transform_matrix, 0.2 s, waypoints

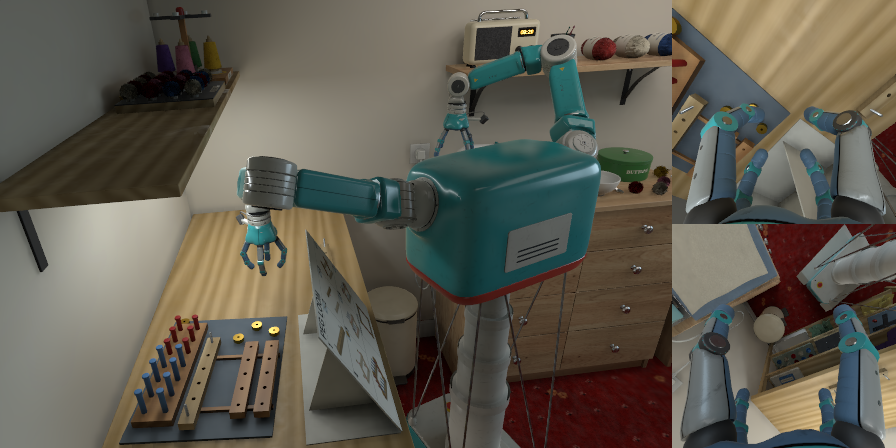R 430 -198 310, 0 0 -100, 0 100 0, 126, tips 0 -73 123, 72 0 123, 0 72 123, -72 0 123. L 278 530 163, 0 -1 -100, 90 -43 0, 60, tips 0 37 123, 36 0 123, 0 -36 123, -36 0 123. Base. Camera -775 790 792, 82 -37 -44, -43 -90 -5
right matrix: -1.000 -0.001 -0.005 0.430 -0.001 1.000 0.001 -0.198 0.005 0.001 -1.000 0.310; gripper: 0.126; thumb: 0.000 -0.073 0.123; index: 0.072 0.000 0.123; middle: 0.000 0.072 0.123; ring: -0.072 0.000 0.123
left matrix: 0.430 0.903 -0.001 0.278 0.903 -0.430 -0.005 0.530 -0.006 0.001 -1.000 0.163; gripper: 0.060; thumb: 0.000 0.037 0.123; index: 0.036 0.000 0.123; middle: 0.000 -0.036 0.123; ring: -0.036 0.000 0.123
base: 0.000 0.000 0.000

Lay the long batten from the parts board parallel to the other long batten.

left matrix: 0.257 0.966 -0.005 0.245 0.966 -0.257 -0.002 0.572 -0.003 -0.005 -1.000 0.148; thumb: 0.000 0.038 0.123; index: 0.037 0.000 0.124; middle: 0.000 -0.037 0.124; ring: -0.037 0.000 0.124
